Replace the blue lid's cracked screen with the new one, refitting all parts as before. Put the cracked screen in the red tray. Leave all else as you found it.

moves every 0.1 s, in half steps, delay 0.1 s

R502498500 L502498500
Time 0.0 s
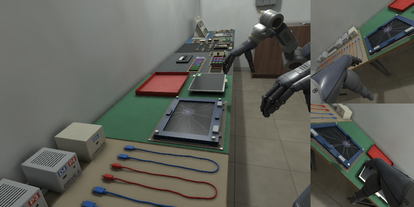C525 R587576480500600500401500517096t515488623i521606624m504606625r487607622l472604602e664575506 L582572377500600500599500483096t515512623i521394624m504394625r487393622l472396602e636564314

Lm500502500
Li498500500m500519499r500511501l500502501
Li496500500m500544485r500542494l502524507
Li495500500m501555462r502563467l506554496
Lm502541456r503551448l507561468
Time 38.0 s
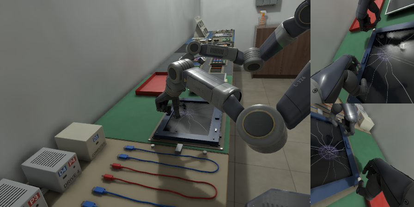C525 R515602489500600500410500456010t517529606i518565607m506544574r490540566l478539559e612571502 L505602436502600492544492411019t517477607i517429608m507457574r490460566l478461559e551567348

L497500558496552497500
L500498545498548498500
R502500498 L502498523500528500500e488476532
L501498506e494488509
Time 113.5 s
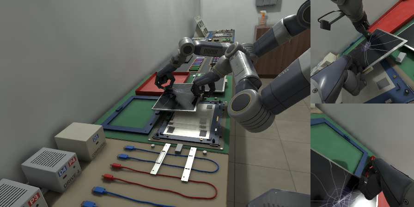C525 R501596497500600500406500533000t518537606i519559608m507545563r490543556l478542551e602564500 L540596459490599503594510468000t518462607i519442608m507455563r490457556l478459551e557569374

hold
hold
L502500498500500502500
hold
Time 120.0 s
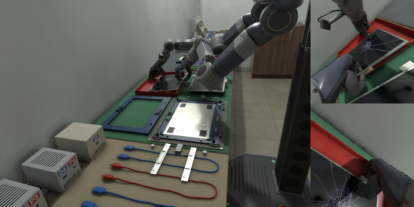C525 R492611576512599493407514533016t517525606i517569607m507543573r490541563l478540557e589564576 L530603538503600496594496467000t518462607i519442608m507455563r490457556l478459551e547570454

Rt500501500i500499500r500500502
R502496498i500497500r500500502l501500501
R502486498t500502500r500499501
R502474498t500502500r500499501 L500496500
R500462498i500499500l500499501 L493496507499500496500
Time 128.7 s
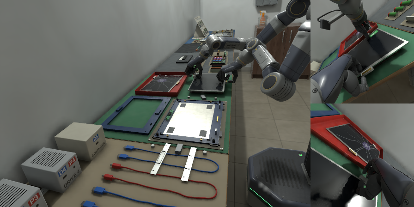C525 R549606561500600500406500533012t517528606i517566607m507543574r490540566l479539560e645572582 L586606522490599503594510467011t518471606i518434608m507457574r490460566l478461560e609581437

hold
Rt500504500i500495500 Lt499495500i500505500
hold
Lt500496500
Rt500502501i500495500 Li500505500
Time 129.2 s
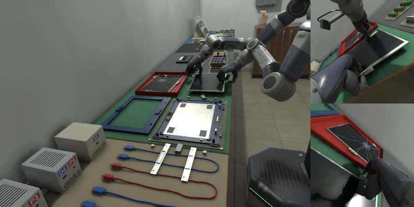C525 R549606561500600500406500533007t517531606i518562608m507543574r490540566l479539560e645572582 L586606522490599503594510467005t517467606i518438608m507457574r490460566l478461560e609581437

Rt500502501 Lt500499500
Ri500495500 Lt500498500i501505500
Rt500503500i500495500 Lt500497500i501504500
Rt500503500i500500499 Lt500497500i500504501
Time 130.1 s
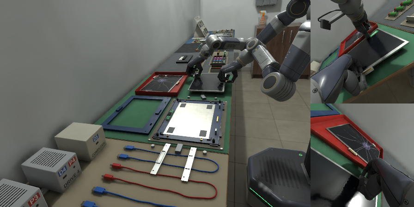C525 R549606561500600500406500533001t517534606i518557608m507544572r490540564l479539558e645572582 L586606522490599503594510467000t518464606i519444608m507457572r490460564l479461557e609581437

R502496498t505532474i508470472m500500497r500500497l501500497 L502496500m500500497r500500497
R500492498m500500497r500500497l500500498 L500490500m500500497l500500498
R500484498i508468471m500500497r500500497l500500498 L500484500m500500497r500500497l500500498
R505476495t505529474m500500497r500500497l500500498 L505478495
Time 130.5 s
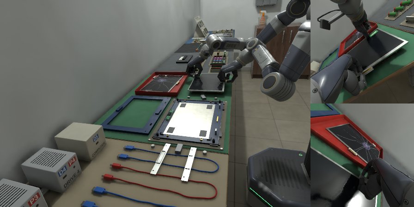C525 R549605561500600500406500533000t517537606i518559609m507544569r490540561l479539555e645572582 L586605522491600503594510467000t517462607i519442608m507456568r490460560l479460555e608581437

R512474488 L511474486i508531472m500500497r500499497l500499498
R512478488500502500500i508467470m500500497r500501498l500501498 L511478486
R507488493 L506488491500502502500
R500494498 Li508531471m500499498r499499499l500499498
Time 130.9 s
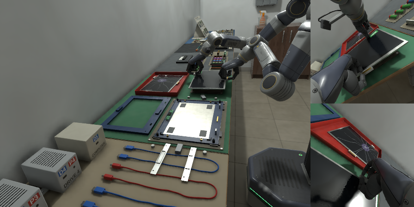C525 R550601559500600500406500534000t517538606i518560609m507544565r491540558l479540552e644572582 L588601520490599503594510467000t517462607i519442608m507456565r490459557l478459552e608581436

Rm500501498r499501499l500501499
hold
Lr500499499
Rr500501499l500501499
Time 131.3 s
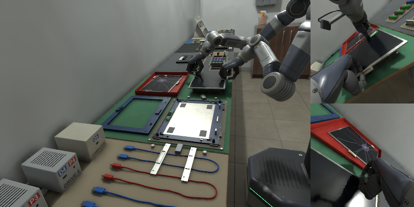C525 R550601559500600500406500534000t517537606i518560609m507545563r490542556l478542551e644572582 L587601520490599503593511466000t517462607i519442608m507455563r490458556l478458551e608581436

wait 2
B500505500
B501514500
B502525500
B502534500
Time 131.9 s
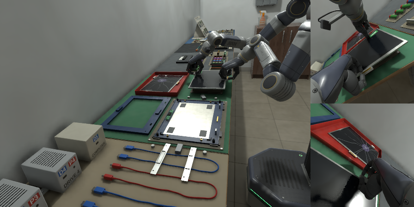C525 R549601556500600499406500534000t517537606i518560609m507545563r490542556l478542551e642572577 L586601518490599503593511466000t517462607i519441608m507455563r490458556l478458551e606581431

B502543501
B503550501
B503556501
B503561501
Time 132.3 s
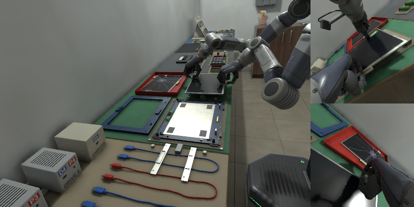C525 R541601537500600500406500534000t517537606i518560609m507545563r490542556l478542551e633572557 L578601498490599503594511466000t517462607i519442608m507455563r490458556l478458551e598581411

L502498498 B504565501
B504567500
B504567500
B504566501
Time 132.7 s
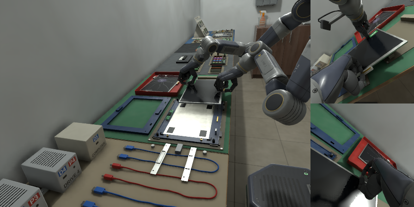C525 R531601514500600500406500534000t517538606i518560609m507545563r490542556l478542551e625572537 L569601475490599503594511466000t517462607i519441608m507455563r490458556l478458551e590581391

B504564501
B503560501
B503554501
B502547501
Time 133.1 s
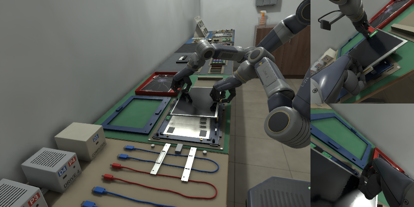C525 R519601484500600500406500534000t517538606i518560609m507545563r490542556l478542551e612572506 L556601446490599504594511467000t517462607i519442608m507455563r490458556l478458551e577581360

B502539500
Lt505471474r500499500 B502530500
B501521500
B500511500
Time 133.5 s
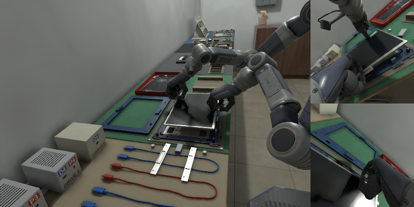C525 R513601469500600500406500533000t517538606i518560609m507545563r490542556l478542551e606572493 L550601431490599504594511467000t517462607i519441608m507455563r490457556l478458551e572581347

hold
hold
hold
hold
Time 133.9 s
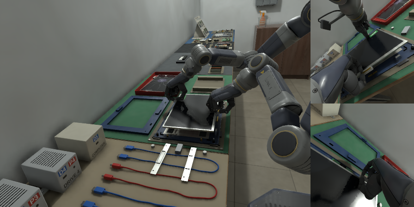C525 R512601468500600500406500534000t517538606i518560609m507545563r490542556l478542551e606572492 L550601430490599503594511467000t517462607i519441608m507455563r490457556l478458551e571581346

hold
hold
hold
hold
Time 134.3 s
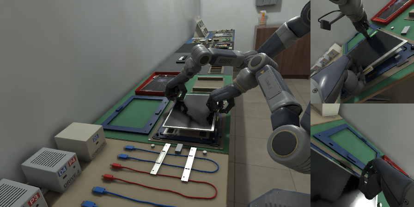C525 R512601468500600500406500534000t517538606i518560609m507545563r490542556l478542551e606572492 L550601430490599503594511467000t517462607i519441608m507455563r490457556l478458551e571581346

hold
hold
hold
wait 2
R502510500498500498500 L500506500498500498500
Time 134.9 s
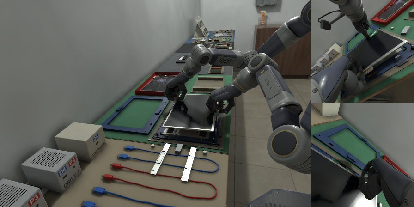C525 R512601468500600500406500534000t517538606i518560609m507545563r490542556l478542551e606572492 L550601430490599503594511467000t517462607i519441608m507455563r490457556l478458551e571581346

R500524500497500495500 L500516500496500497500
R498530500497500495500 L500520500496500497500
R500528500496500497500 L498518500496500497500
R500522500 L498514500
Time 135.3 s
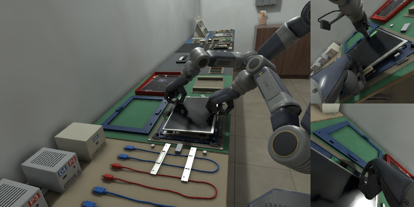C525 R512606468503600498406504533000t517538606i518560609m507545563r490542556l478542551e606573491 L550605430492600501594508467000t517462607i519441608m507455563r490457556l478458551e572581346

R500514500 L500512498
R502508500 L502508500500500500500
R502504502 L502504502
hold
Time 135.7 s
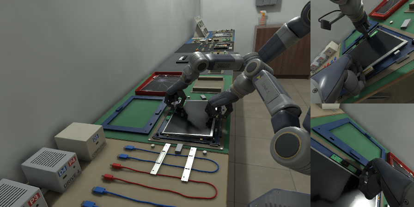C525 R512610468503600497406504534000t517538606i518560609m507545563r490542556l478542551e607573490 L549607430493600501594507467000t517462607i519441608m507455563r490457556l478458551e573582346

R500500500 L500500498
R496500499 L496500499
R494498501 L494500501
R493498503 L493500503
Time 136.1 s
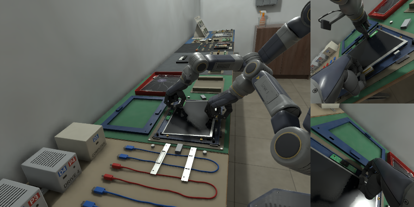C525 R511610469503600497406504534000t517538606i518560609m507545563r490542556l478542551e606573490 L548608430493600501594507467000t517462607i519441608m507455563r490457556l478458551e573582346

R495498503502500502500 L496502501500500502500
R498498500 L498504500501500504500
R502498498501500504500 L502504498501500504500
R502498498501500504500 L504504499501500504500
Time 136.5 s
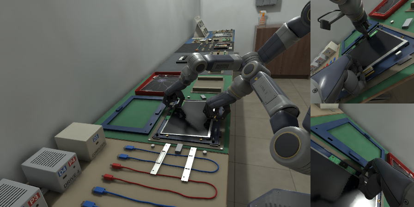C525 R510610469502600498406503534000t517538606i518560609m507545563r490542556l478542551e606573490 L547609431492600501594508467000t517462607i519441608m507455563r490457556l478458551e573582345

R504498501501500504500 L504504501501500504500
R504498501 L504504499501502504500
R504498499502500502500 L504502499
L502500498500500502500
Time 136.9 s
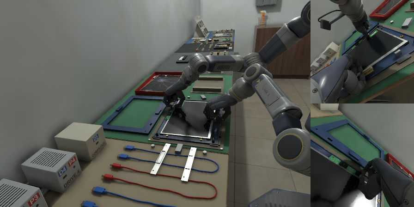C525 R510610469499600499406500534000t517538606i518560609m507545563r490542556l478542551e608574490 L548610431489599502593511466000t517462607i519441608m507455563r490457556l478458551e574582344

L502500498
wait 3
R502500498t503516489i504480488 Lt503483489i504520487
Rt500501500i500499500 Lt500499500i500501500
Rt500499500i500502500 Lt500501500i500498500
Rt500497500i500504500 Lt500503500i500496500
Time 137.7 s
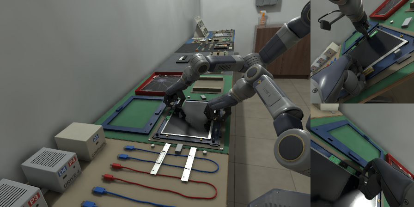C525 R510610469498600499406499533000t517537607i518559609m507545563r490542556l478542551e608574490 L548610431488599502593512466000t517462607i519442608m507455563r490457556l478458551e575582344

Rt500496500i500504500 Lt500504500i499495500
Rt500490500i499507500m500499503r500499502l500499501 Lt500509500i499492500m500501503r500501502l500501501
Rt500488500i499506499m500499506r500497503l501497503 Lt500508500m500500506r500500504l501502505
Rt500488501i499503499r500499506l501497505 Li499496499m500502507r500501504l500501504
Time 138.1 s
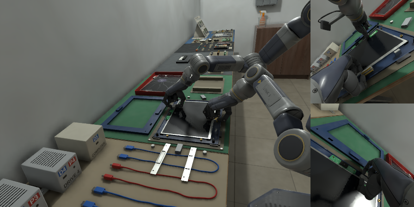C525 R510610469499600499406499533007t517533606i518564609m507544563r490542556l478542551e608574490 L548610431488599502593512466006t517467607i518436608m507456564r490457556l478459551e574582344

Rt500492500m500500506r500499504 Lt500501499i500501499m500500506l501502504
Rm499500506r500500503l500500505 Lm500500505r500503504l500501504
Rt500498500r500500502 Li500502500r500502504l501501504
Rt500501501r500500502 Lr500501504l500499503
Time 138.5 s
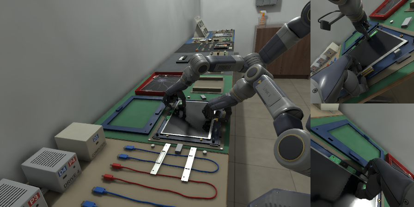C525 R510610469499600499406499534019t517521606i517568608m506543573r490540562l478539557e608574490 L548610431488599502593512466012t517472606i517434607m507456572r490460562l478461557e574582344

Rt500502501m500500501r500500502l501500502 Lm500500501r500500502l500500502
Rt500503500r500500502 Lr500500502l500500501
Rt500503500r500500502 L502490498
Rt500503500 L502472498e487492506
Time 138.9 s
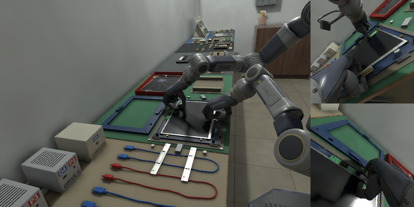C525 R510610469499600499406499533017t517523606i517568608m506543574r490540565l479539560e608574490 L548610431488599502593512466011t517471606i517434608m507456574r490460566l478461560e574582344

L502458500e480490510
Rt500502500 L500456500e481490515
Rt500502500 L502458500e483492515
L502456500e481490515
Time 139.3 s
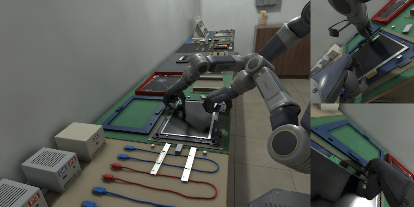C525 R510610469499600499406499534014t517526606i517568608m506543574r490540566l479539560e608574490 L548601431488599502593512466011t517471606i517434608m507456574r490460566l478461560e571580347

L492460486e486490501
L474470465500500498500e495492473
L455482445e506494446
R500498500 L444492429500500498500e519494430
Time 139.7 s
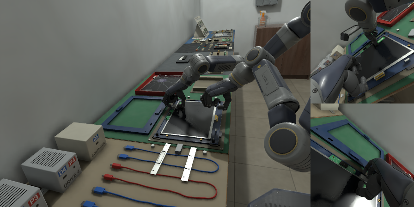C525 R510610469499600499406499534014t517527606i517568608m506543574r490540566l479539560e608574490 L544594426489599503593511466011t517471606i517434608m507456574r490460566l478461560e569579345

R500488500 L439498422498500498500e526492424
R502470498 L438498419498500498500e530488428
R504460491t500499500 L438498419e529486434
R503462474 L438500419500500498500e525484440
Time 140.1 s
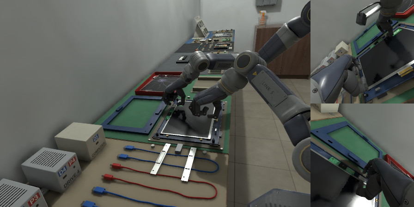C525 R510606469499600499406499534013t517527606i517568608m506543574r490540566l479539560e607573490 L530594409491600502594509466011t517471606i517434608m507456574r490460566l478461560e574577330

R502472445 L438500419e524482448
R504486415 L438498419498498498500e519480455
R505496399502500498500 L438498419499498496500e513478462
R505500395 L437498421e511478463
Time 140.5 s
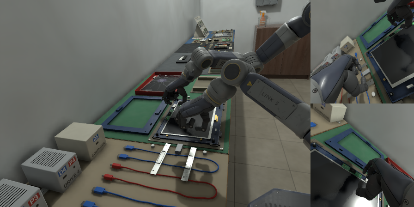C525 R511602452499600500406499534014t517526606i517568608m506543574r490540566l479539560e600571485 L515594389494600501594506467011t517471606i517434608m507456574r490460566l478461560e580572316

R505500395 L437500421500500498500e506476467
R507500396 L437498421498500498500
R505498397502500500500e461480446 L437496421
R505498397e462476440 L439498422498500498500
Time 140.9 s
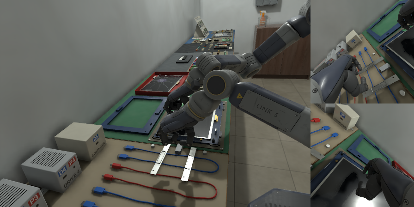C525 R511602432499600501406499534014t517526606i517568608m506543574r490540566l479539560e595570477 L502594373496600501594504466011t517471606i517434608m507456574r490460566l478461560e581568310

R505498397e466476433 L441498422
R507498398500500498500e469474427 L441498424
R507498398e472470423 L446498431500500498500
R505498397502498500500 L452498440
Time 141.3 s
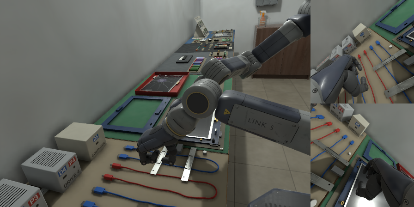C525 R512602406501600502406500534014t517526606i517568608m506543574r490540566l479539560e586562458 L488594354498600501594502466011t517471606i517434608m507456574r490460566l478461560e579561306

R504498401502498500500 L461498450498498498500
R505498405 L469498462
R508498416500500500500 L480496476498500500500
R507498428 L494496489
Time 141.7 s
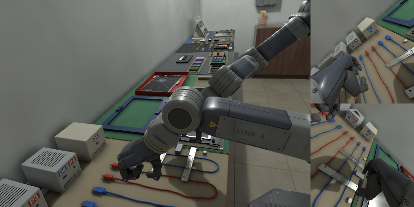C525 R513602387501600503406500533014t517526606i517568608m506543574r490540566l479539560e584557444 L481594346500600500594500467011t517471606i517434608m507456574r490460566l478461560e576558305

R504508444500500500500
R503524460
R504526478500500500500
R503512493
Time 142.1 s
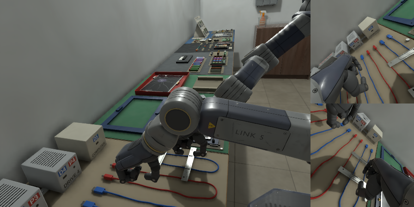C525 R514606375502600504406500533014t517526606i517568608m506543574r490540566l479539560e586552429 L480594345500600500594500467011t517471606i517434608m507456574r490460566l478461560e575557305

hold
hold
hold
hold
hold
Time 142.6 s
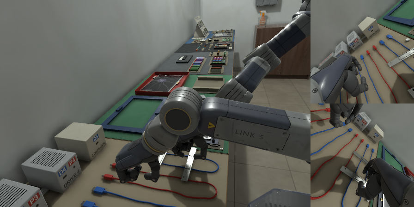C525 R514606375501600504406500533014t517526606i517568608m506543574r490540566l479539560e586552428 L480594345500600500594500467011t517471606i517434608m507456574r490460566l478461560e575557305

hold
R504500503 L504498503
hold
R504498503
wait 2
R502512500
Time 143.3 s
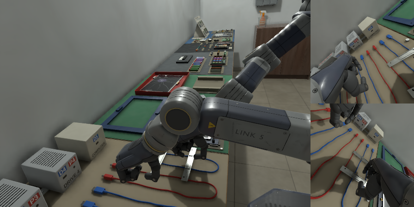C525 R514606375501600504406500533014t517526606i517568608m506543574r490540566l479539560e586552429 L480594345500600500594500467011t517471606i517434608m507456574r490460566l478461560e575557305

R502524500500502500500
R502524500
R502516500
R502512500
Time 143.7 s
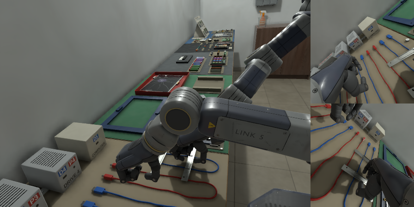C525 R513611375502600504406500534014t517526606i517568608m506543574r490540566l479539560e587552427 L480594345500600500594500467011t517471606i517434608m507456574r490460566l478461560e575557305

R504508503
hold
hold
hold
